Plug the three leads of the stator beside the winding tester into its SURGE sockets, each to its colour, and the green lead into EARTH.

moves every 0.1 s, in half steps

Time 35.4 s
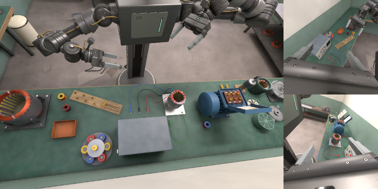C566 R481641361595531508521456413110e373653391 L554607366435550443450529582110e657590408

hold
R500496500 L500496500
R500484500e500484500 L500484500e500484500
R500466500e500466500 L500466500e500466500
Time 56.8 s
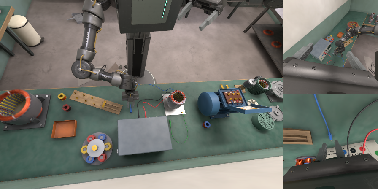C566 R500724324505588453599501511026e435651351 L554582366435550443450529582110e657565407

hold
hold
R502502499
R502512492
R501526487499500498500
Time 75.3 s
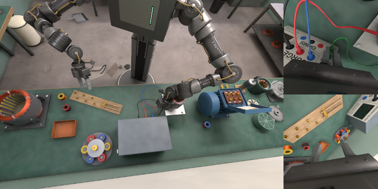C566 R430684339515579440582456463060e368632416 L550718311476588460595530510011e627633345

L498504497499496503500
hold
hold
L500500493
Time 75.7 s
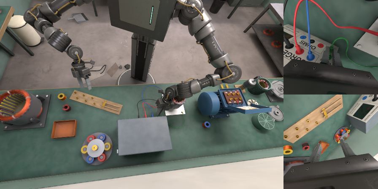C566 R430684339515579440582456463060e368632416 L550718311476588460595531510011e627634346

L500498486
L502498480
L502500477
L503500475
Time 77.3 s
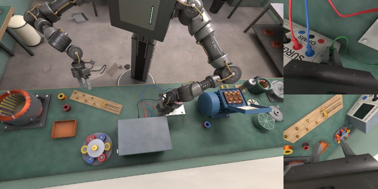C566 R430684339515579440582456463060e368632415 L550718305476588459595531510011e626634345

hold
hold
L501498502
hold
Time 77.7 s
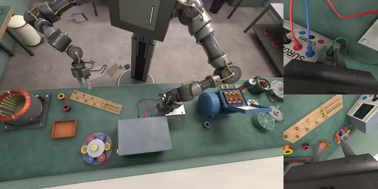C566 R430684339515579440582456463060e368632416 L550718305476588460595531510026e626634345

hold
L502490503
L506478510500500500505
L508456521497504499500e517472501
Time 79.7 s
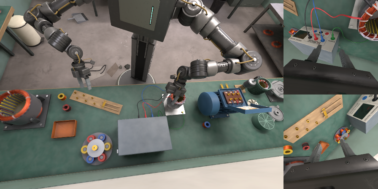C566 R430684339515579440582456463060e368632416 L558686321472582450596523485060e640617351

hold
hold
hold
hold
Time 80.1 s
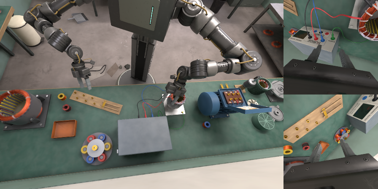C566 R430684339515579440582456463060e368632416 L558686321472582450596523485060e640617351

done
